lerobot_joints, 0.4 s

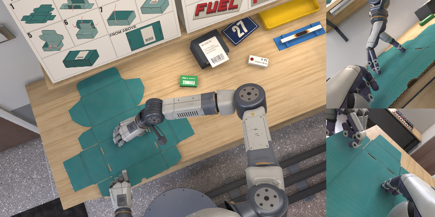R joints 62 32 -93 92 86 -39 -35, 470 -6 15, 2 4 -100, 5 100 4, 96, tips 15 -13 123, 21 106 124, 4 105 125, -13 107 122, -28 104 102. L joints -38 17 -21 125 -17 -19 18, 334 92 7, 47 -18 -87, -81 32 -50, 25, tips 17 -19 107, 17 -75 108, 6 -44 74, -10 -40 66, -22 -40 60. Torso joints 794. Base. Camera 220 -25 1332, 22 -11 -97, -48 -87 -1
{"right_j1.pos": 61.9, "right_j2.pos": 31.5, "right_j3.pos": -93.1, "right_j4.pos": 92.2, "right_j5.pos": 85.7, "right_j6.pos": -38.7, "right_j7.pos": -34.5, "right_grip.pos": 100, "right_thumb_x.pos": 14.8, "right_thumb_y.pos": -12.7, "right_thumb_z.pos": 122.6, "right_index_x.pos": 21.1, "right_index_y.pos": 105.7, "right_index_z.pos": 124.2, "right_middle_x.pos": 4.3, "right_middle_y.pos": 105.2, "right_middle_z.pos": 125.4, "right_ring_x.pos": -12.5, "right_ring_y.pos": 106.7, "right_ring_z.pos": 121.6, "right_little_x.pos": -28.1, "right_little_y.pos": 104.4, "right_little_z.pos": 102.2, "left_j1.pos": -37.7, "left_j2.pos": 16.9, "left_j3.pos": -21.0, "left_j4.pos": 125.3, "left_j5.pos": -16.7, "left_j6.pos": -18.6, "left_j7.pos": 17.6, "left_grip.pos": 26, "left_thumb_x.pos": 16.9, "left_thumb_y.pos": -18.6, "left_thumb_z.pos": 106.8, "left_index_x.pos": 16.6, "left_index_y.pos": -74.5, "left_index_z.pos": 107.6, "left_middle_x.pos": 6.0, "left_middle_y.pos": -43.5, "left_middle_z.pos": 74.0, "left_ring_x.pos": -9.8, "left_ring_y.pos": -40.1, "left_ring_z.pos": 66.1, "left_little_x.pos": -21.7, "left_little_y.pos": -39.5, "left_little_z.pos": 59.8, "t1.pos": 794.0, "forward.pos": 0.0, "left.pos": 0.0, "turn_left.pos": 0.0}

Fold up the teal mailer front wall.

{"right_j1.pos": 61.4, "right_j2.pos": 29.9, "right_j3.pos": -94.1, "right_j4.pos": 89.6, "right_j5.pos": 85.6, "right_j6.pos": -39.5, "right_j7.pos": -34.7, "right_grip.pos": 100, "right_thumb_x.pos": 15.8, "right_thumb_y.pos": -7.7, "right_thumb_z.pos": 123.6, "right_index_x.pos": 21.1, "right_index_y.pos": 105.6, "right_index_z.pos": 124.3, "right_middle_x.pos": 1.4, "right_middle_y.pos": 113.2, "right_middle_z.pos": 125.5, "right_ring_x.pos": -12.6, "right_ring_y.pos": 106.7, "right_ring_z.pos": 121.6, "right_little_x.pos": -28.1, "right_little_y.pos": 104.3, "right_little_z.pos": 102.2, "left_j1.pos": -36.3, "left_j2.pos": 16.5, "left_j3.pos": -20.2, "left_j4.pos": 127.1, "left_j5.pos": -16.7, "left_j6.pos": -15.1, "left_j7.pos": 18.0, "left_grip.pos": 25, "left_thumb_x.pos": 15.9, "left_thumb_y.pos": -19.5, "left_thumb_z.pos": 105.9, "left_index_x.pos": 16.6, "left_index_y.pos": -74.7, "left_index_z.pos": 107.6, "left_middle_x.pos": 6.0, "left_middle_y.pos": -43.5, "left_middle_z.pos": 74.2, "left_ring_x.pos": -9.8, "left_ring_y.pos": -40.0, "left_ring_z.pos": 66.2, "left_little_x.pos": -21.3, "left_little_y.pos": -39.8, "left_little_z.pos": 59.0, "t1.pos": 793.0, "forward.pos": 0.0, "left.pos": 0.1, "turn_left.pos": 0.0}
